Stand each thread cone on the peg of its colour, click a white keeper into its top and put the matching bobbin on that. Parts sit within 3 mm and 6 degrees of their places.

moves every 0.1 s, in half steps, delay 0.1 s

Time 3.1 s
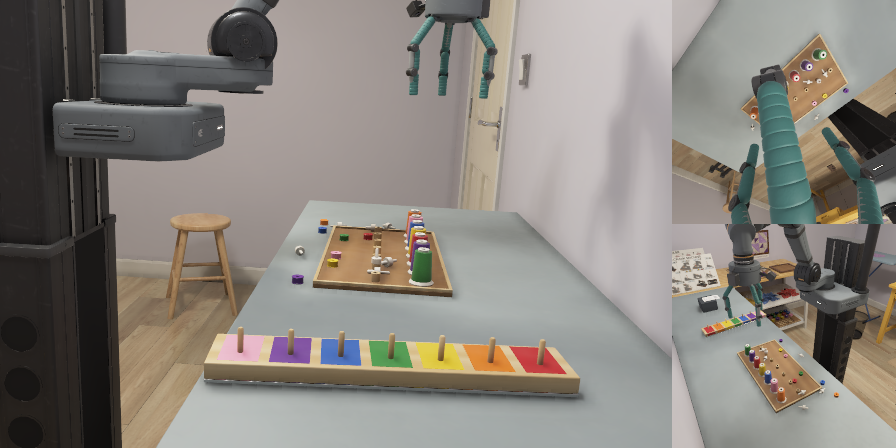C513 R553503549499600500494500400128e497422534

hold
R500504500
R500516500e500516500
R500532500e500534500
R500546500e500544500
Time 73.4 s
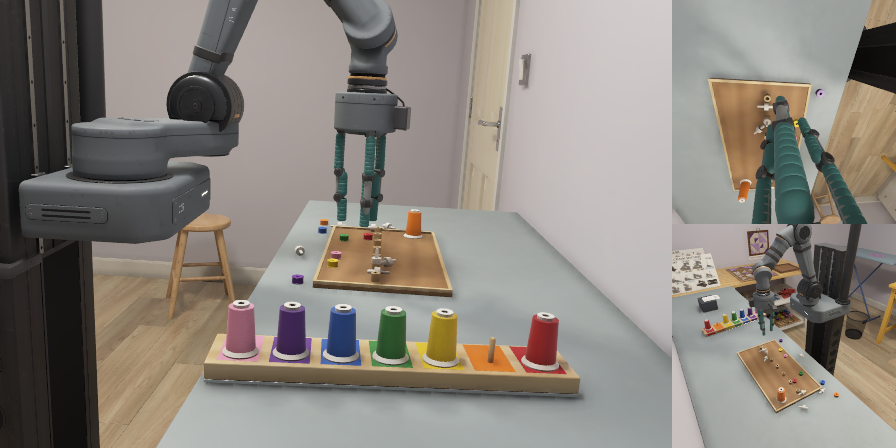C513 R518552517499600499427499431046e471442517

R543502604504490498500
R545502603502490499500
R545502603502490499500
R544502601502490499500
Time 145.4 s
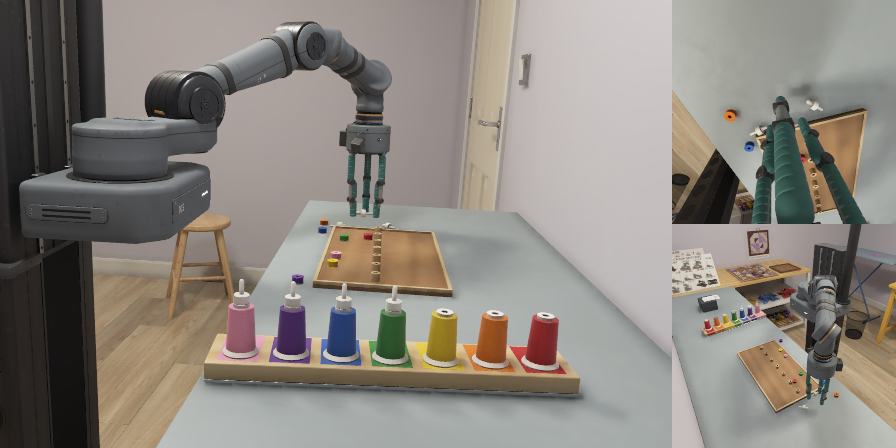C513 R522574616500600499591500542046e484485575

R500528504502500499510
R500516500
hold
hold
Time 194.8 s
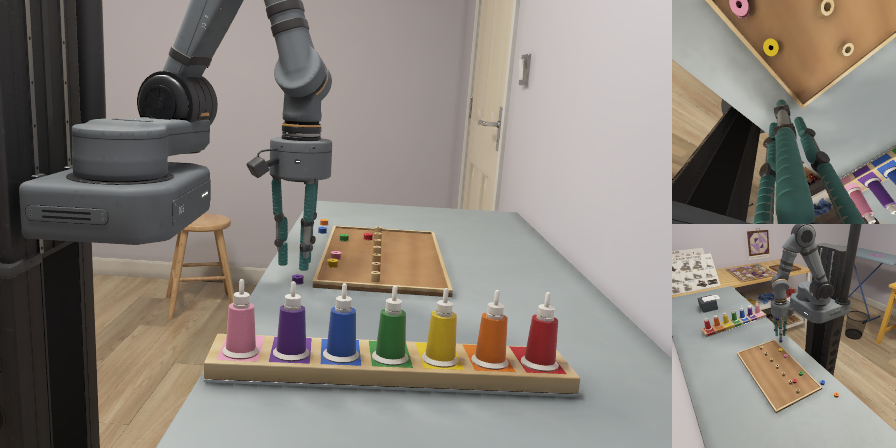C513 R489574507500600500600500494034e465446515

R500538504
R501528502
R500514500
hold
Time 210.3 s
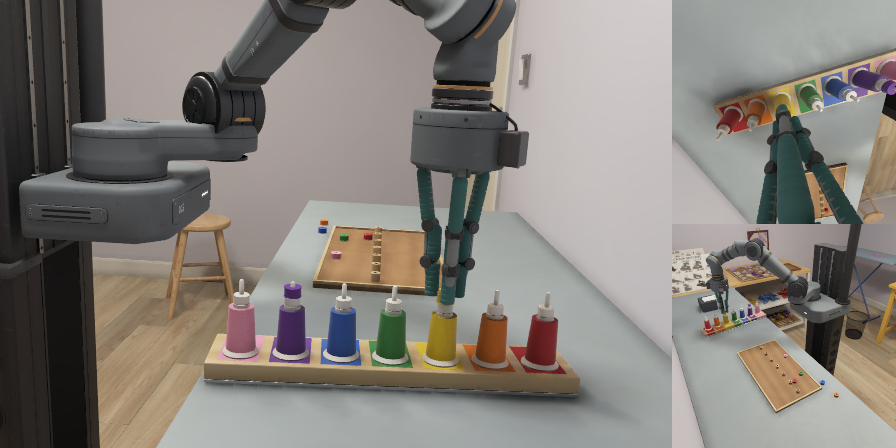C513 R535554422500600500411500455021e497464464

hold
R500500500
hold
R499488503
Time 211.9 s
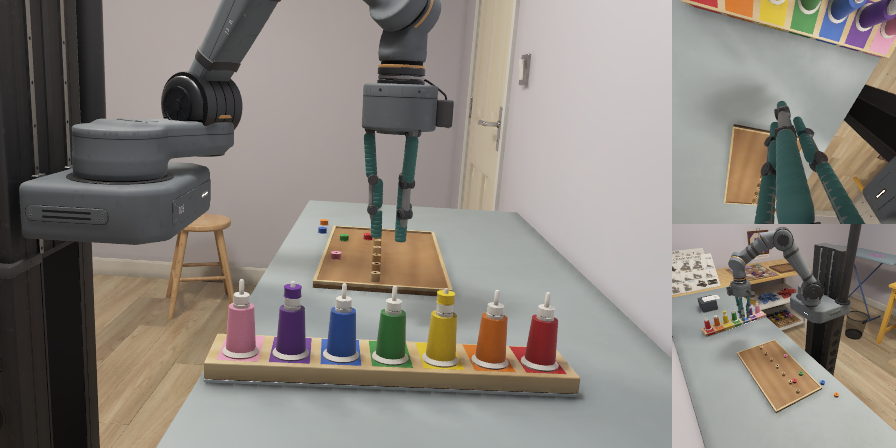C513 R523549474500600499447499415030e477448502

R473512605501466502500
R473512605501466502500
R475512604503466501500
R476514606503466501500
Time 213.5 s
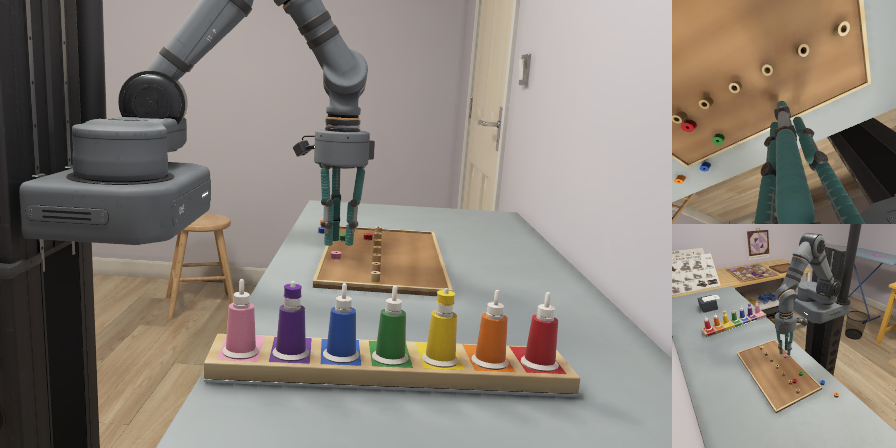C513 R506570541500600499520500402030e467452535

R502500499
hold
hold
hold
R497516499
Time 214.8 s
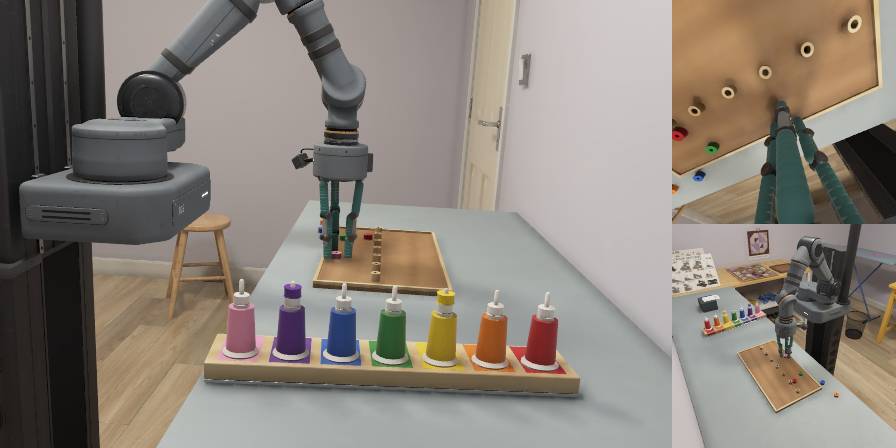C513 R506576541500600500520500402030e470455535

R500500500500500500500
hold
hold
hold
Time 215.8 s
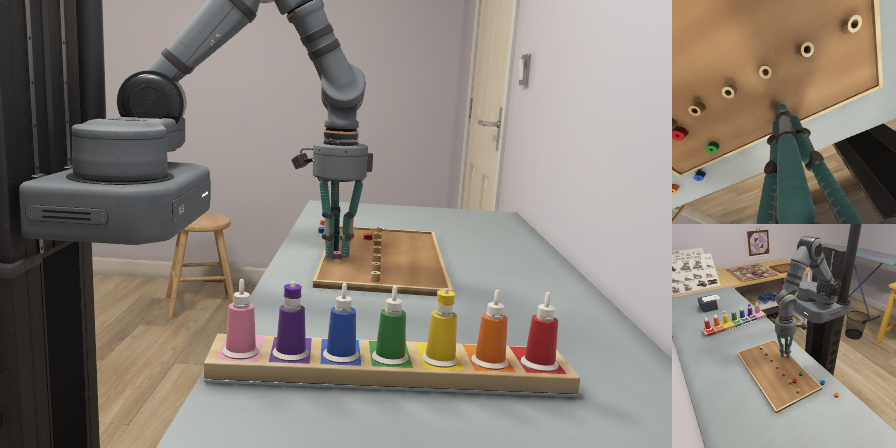C513 R506576541500600500520500402018e470455535

R498456496500502500500
R495428485500510500500
R493412470500518500500
R487414449501528502500
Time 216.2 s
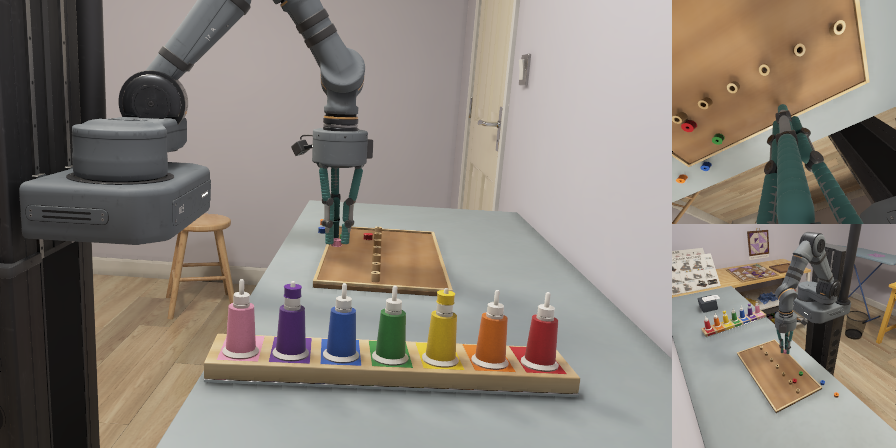C513 R505565539501600500515500401018e461448532

R484426431499536503500
R480442417499538503500
R478454409499538503500
R477466401499540503500
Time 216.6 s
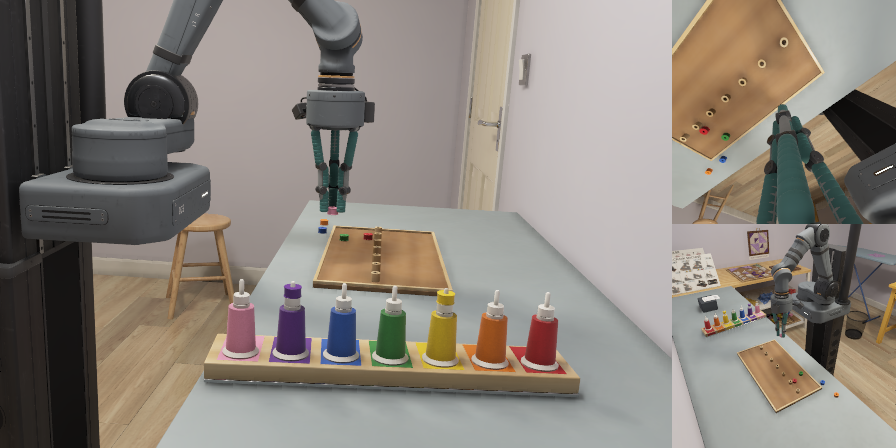C513 R501549521501600501486501401018e451442525

R476472399499540503500
R475480397498538501500
R475486397496538502500
R474490395497540503500
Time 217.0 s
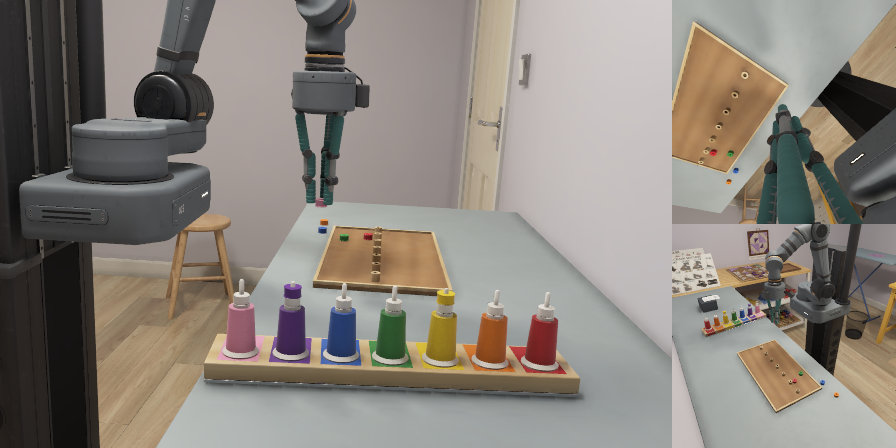C513 R497544503501600501462501407018e448440520

R474492395499540503500
R474494395498538501500
R474498395498538501500e517506461
R475498397498538501500
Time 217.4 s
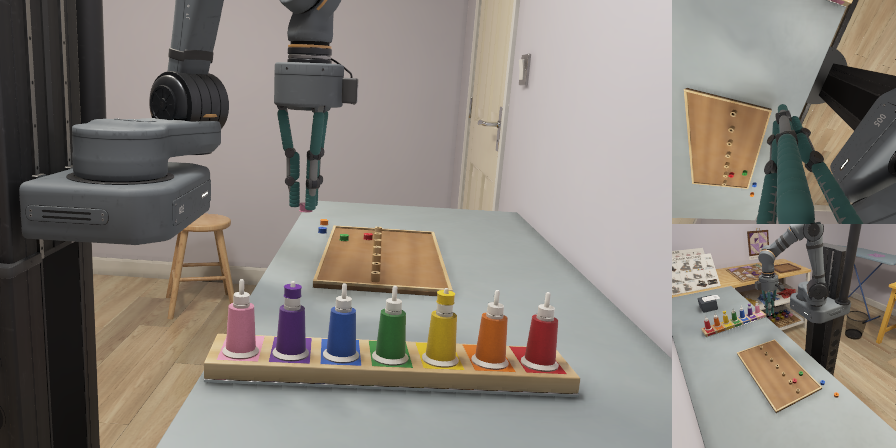C513 R491542478501600501435501424018e452440513

R473498398498538501500
R475498397498538501500
R477500396499538503500
R475498397498538501500
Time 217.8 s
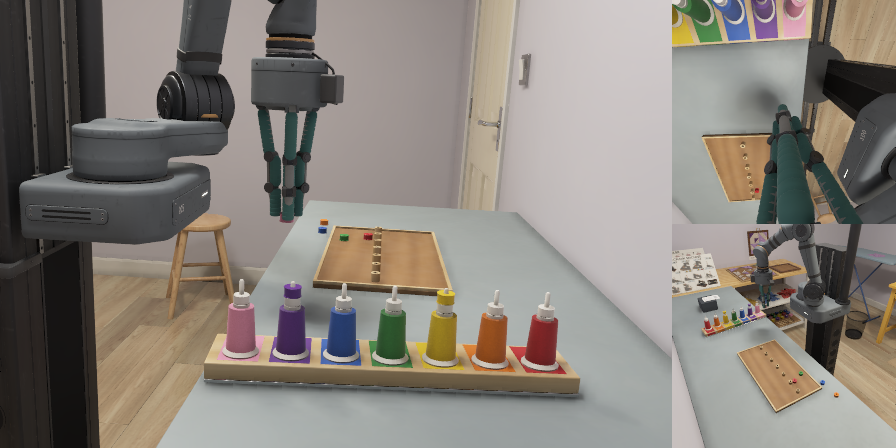C513 R485542456500600501416501446018e458442501

R475498397498538501500
R475500397498538501500
R476504399498536501500
R477512407497528499500
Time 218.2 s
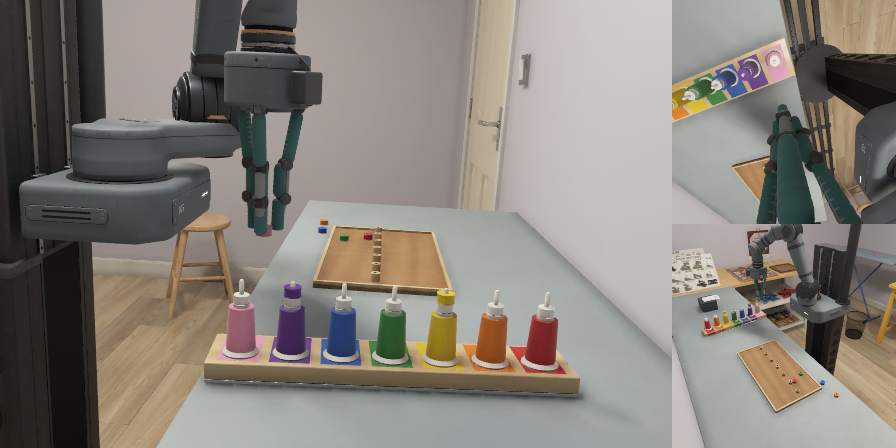C513 R480542434499600501404500472018e463445485

R480520419497520499500
R488526450
R495526480
R499516498
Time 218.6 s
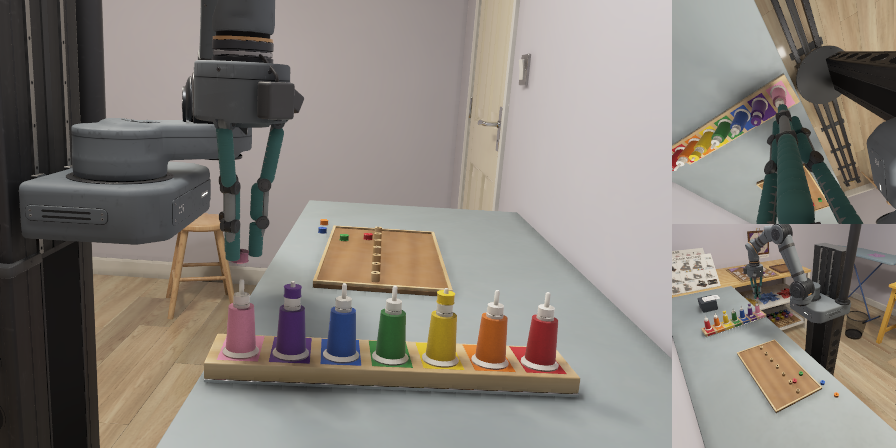C513 R477546422500600501402500480018e464448474

hold
hold
hold
R500500500
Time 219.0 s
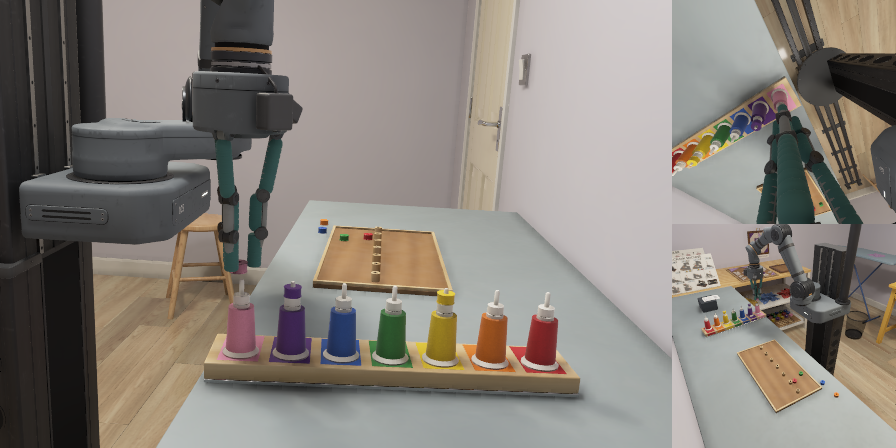C513 R477548422500600500402500480018e464448474

hold
hold
R504508498
R508516498
R506522499
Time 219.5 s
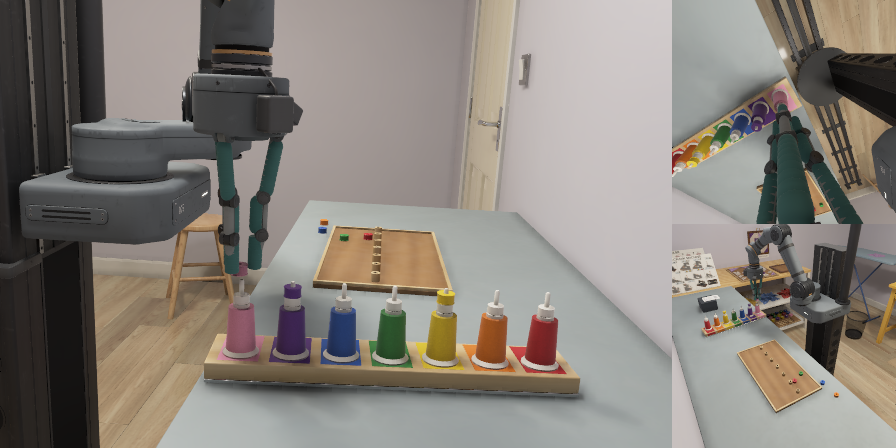C513 R478549422500600500402500480018e465449473

R502524499
R500522500e498514495
R500520500
hold
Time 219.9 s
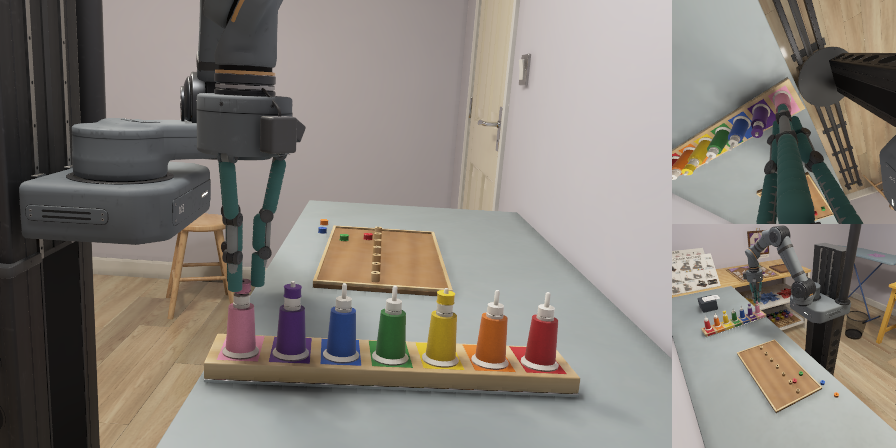C513 R478554422500600500402500480018e465451472

R500504500
hold
hold
R500504500500502500511
hold
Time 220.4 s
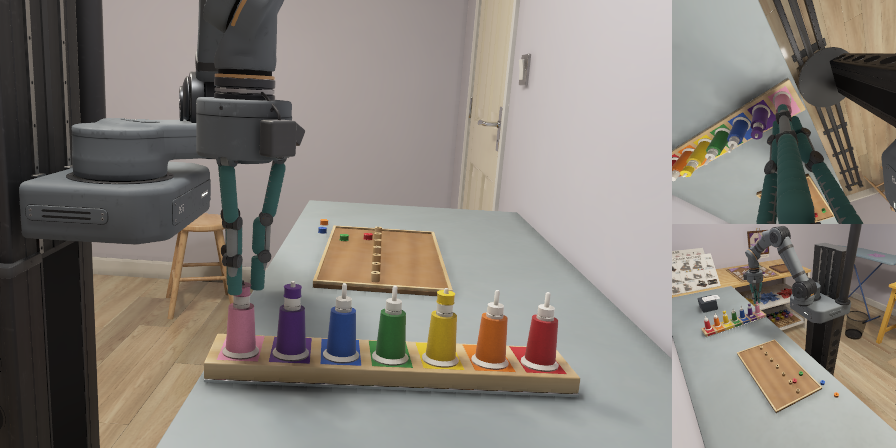C513 R478554422500600500402500480019e465451472

hold
hold
R499486503
R501466506500498500500
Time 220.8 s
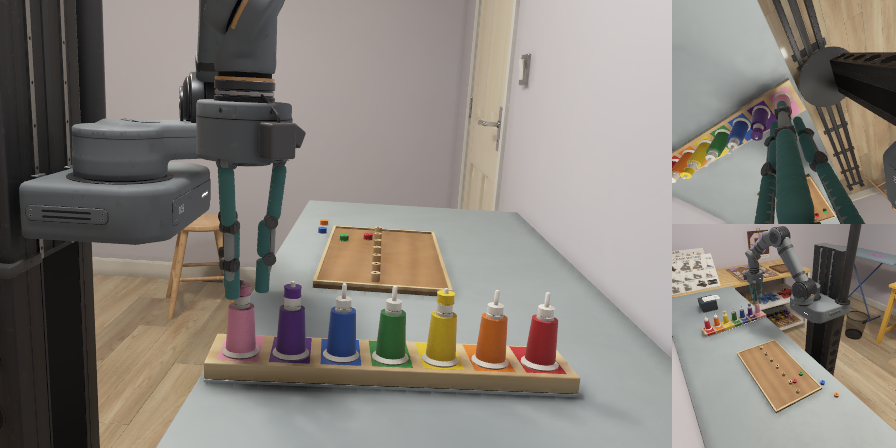C513 R478554422500600500402500481030e465451472

R506454528500494500503
R514458564500488500500
R521472594500478500500
R521488605501470502500
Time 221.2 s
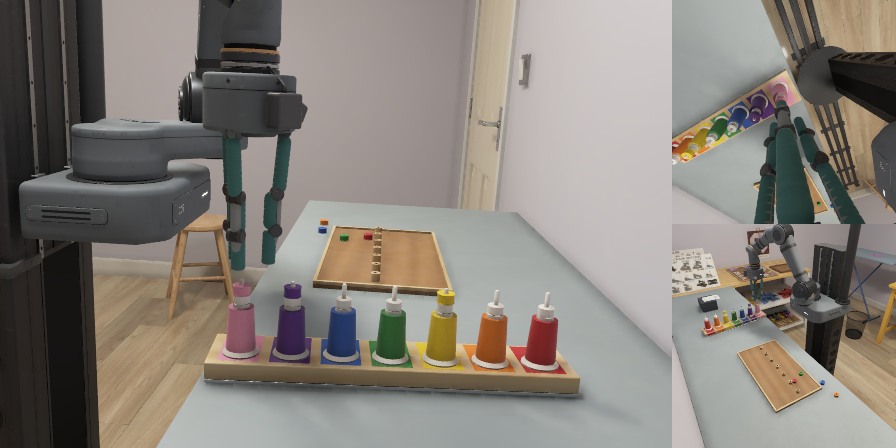C513 R480546431500600500403500474033e462445485

R522500606501464502500
R523506604503462501500
R522508606503462501500
R522510606502462499500
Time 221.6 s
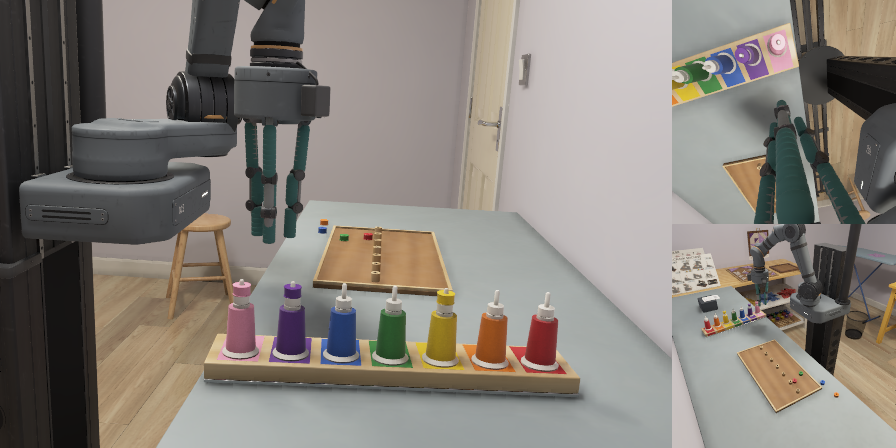C513 R485546457500600500416499446033e458442501

R525510607502462499500
R524510606502462499500
R524510606502462499500
R522508606503462501500
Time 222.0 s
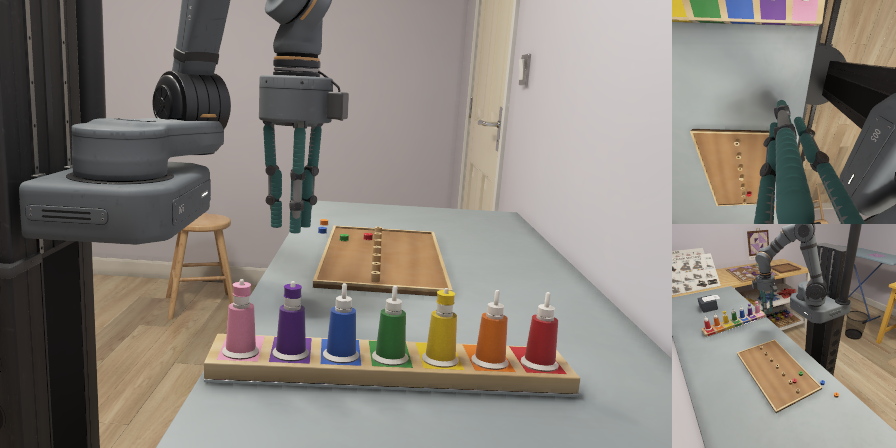C513 R490548477500600499432500427033e453440512

R522508606503462501500
R524510606502462499500
R524510606502464499500
R524508606502464499500
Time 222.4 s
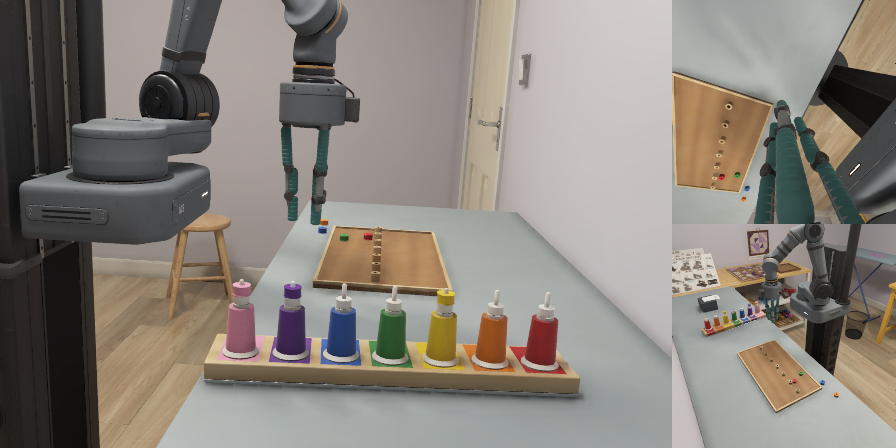C513 R495550500499600499455499411033e451441519

R524508606502462499500e500510533
R525508607504462498500e503512531
R523508608504462498500e513516534
R525510607502462499500
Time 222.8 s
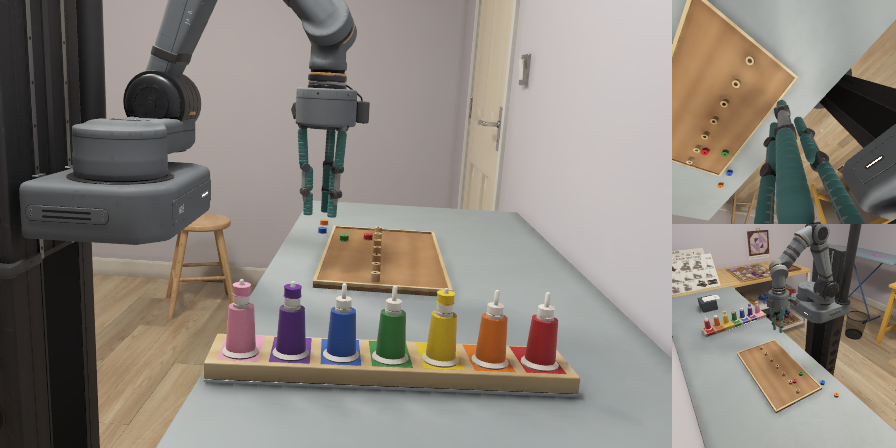C513 R499552523499600499482499402033e452443527

R524510606502464499500
R524510606502464499500
R526510605504462498500
R526514605504462498500
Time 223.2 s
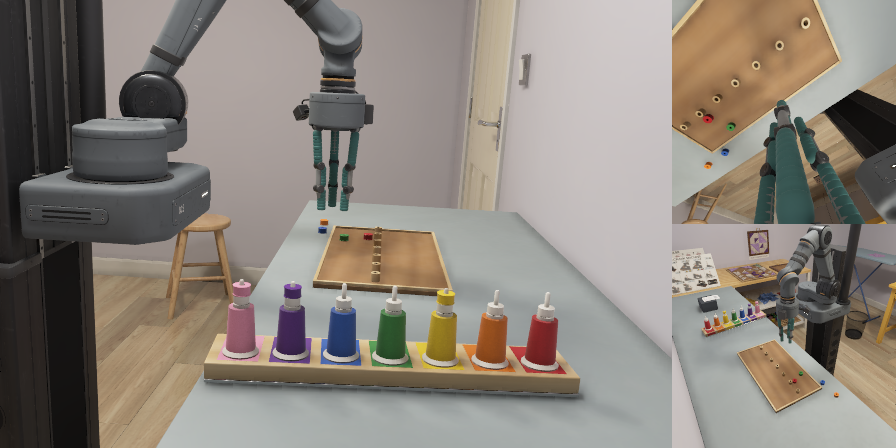C513 R505554548500600499513499401033e458447536

R526520605502462499500
R525528603502464499500
R525540592504470498500
R519554575504478498500
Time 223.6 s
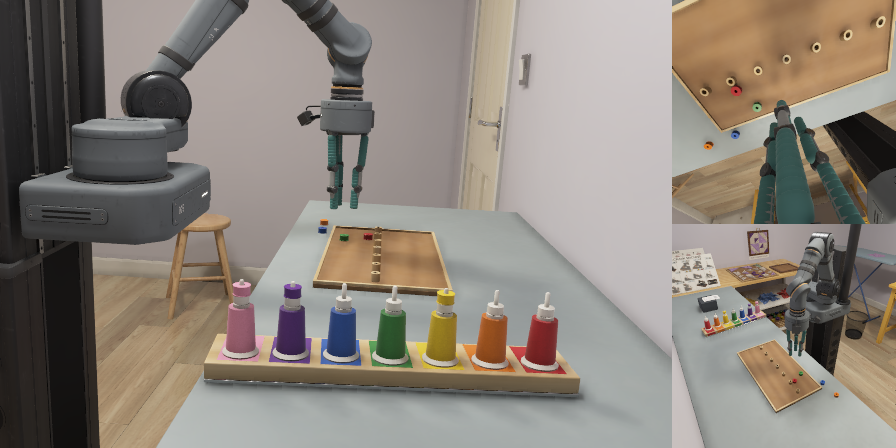C513 R509559568499600499537499407033e465454548

R514552549502488499500
R510542522502496499500
R509526505
R504510498
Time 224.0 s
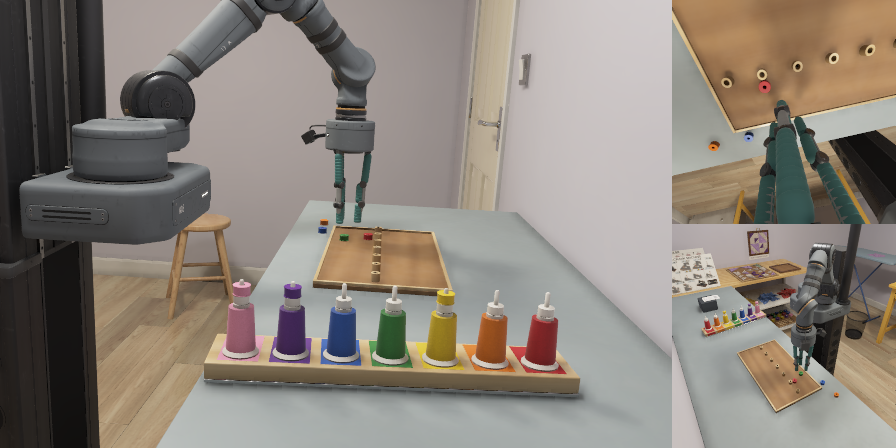C513 R511569577499600499544499410033e470460553

R502502499502500499500
hold
hold
hold
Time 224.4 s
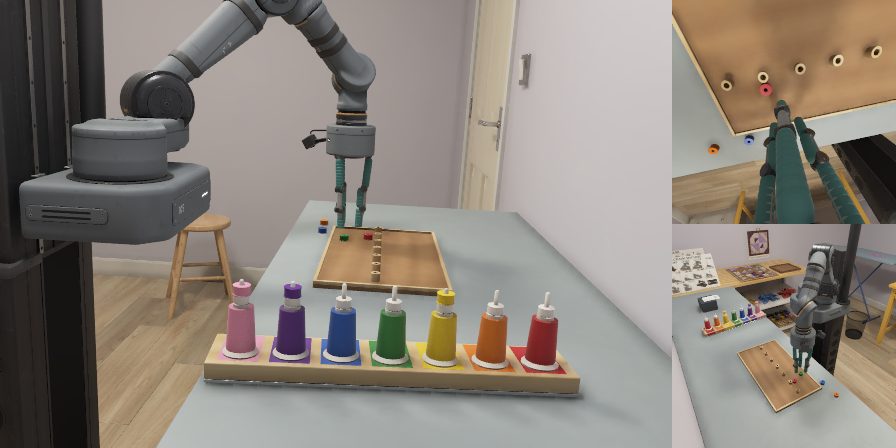C513 R511570577500600500544500410033e470460553

R495518498
R492534497
R493536499
R498526501
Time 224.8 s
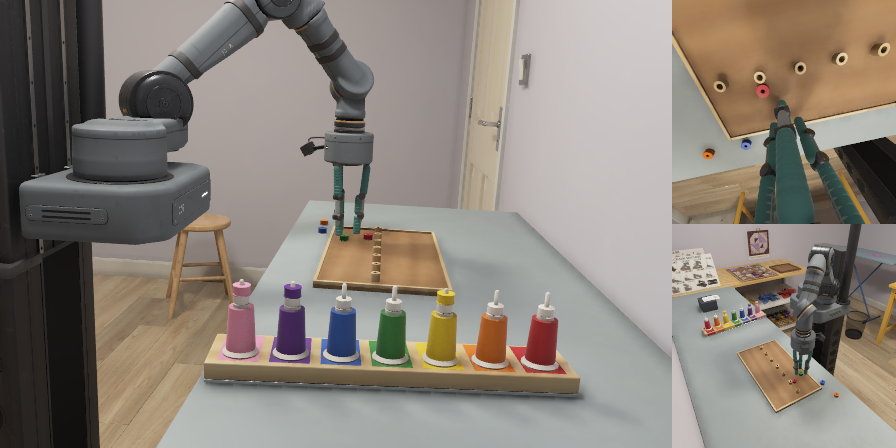C513 R510575576500600500544500410033e472462554

R498514501
R500504500
hold
R500500500500498500482
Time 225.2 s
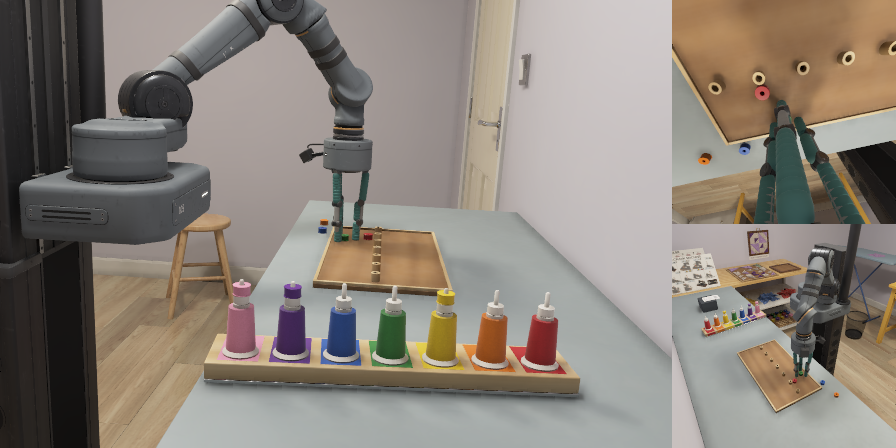C513 R510577576500600500544500410033e472463555

hold
R500500500
hold
hold
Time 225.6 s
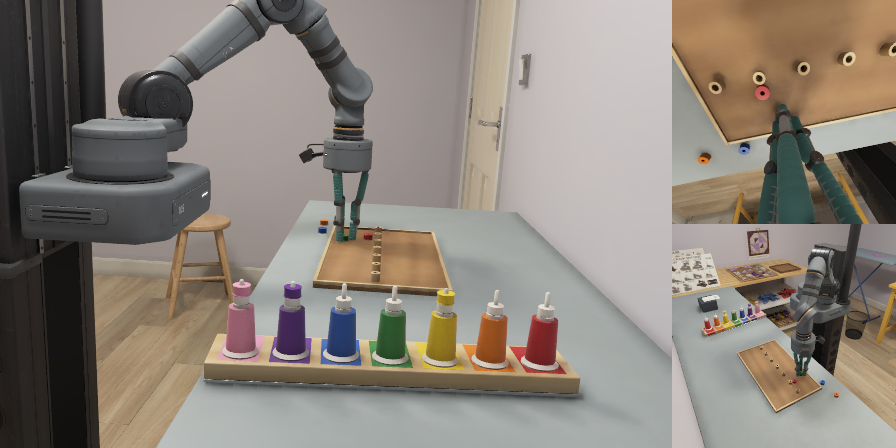C513 R510577576500600500545500411019e472463555

hold
R500500500500500500494
hold
hold
hold
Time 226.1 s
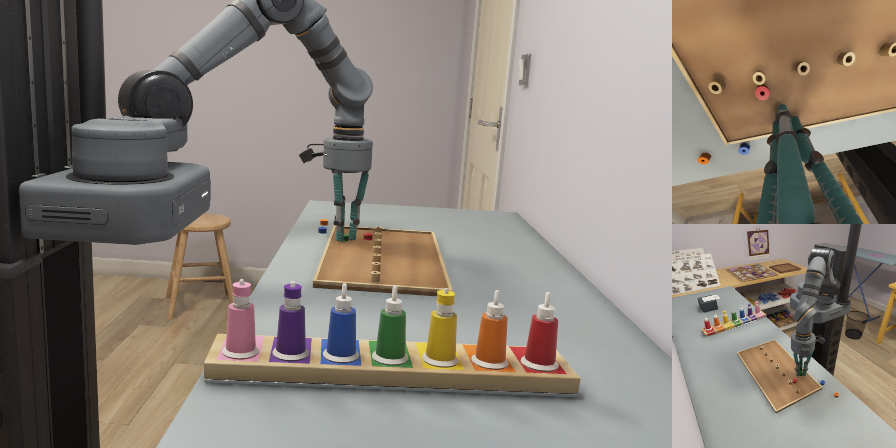C513 R510577576500600500545500411019e472463555

hold
R500478500e487494495
R500454496500502500500
R501426482500508500500
R502412466500516500500
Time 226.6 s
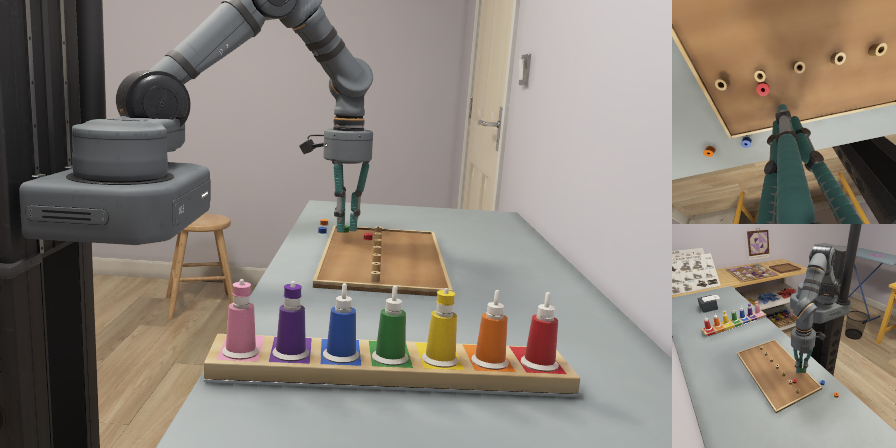C513 R510565574501600501541500409019e468458552

R506414442501526502500
R505426421499534503500
R507442404499538503500
R508454397498540501500
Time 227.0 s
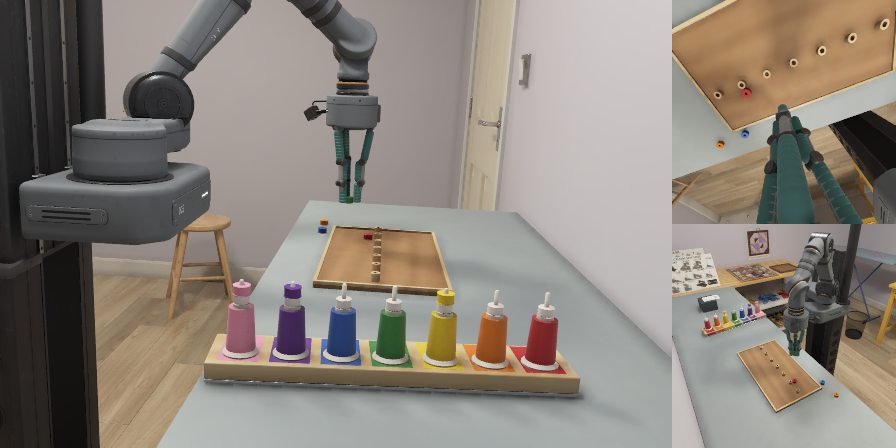C513 R512550557501600501518501402019e462449540

R506464394498540501500
R507472389499538503500
R508480387499538503500
R509486386498540501500
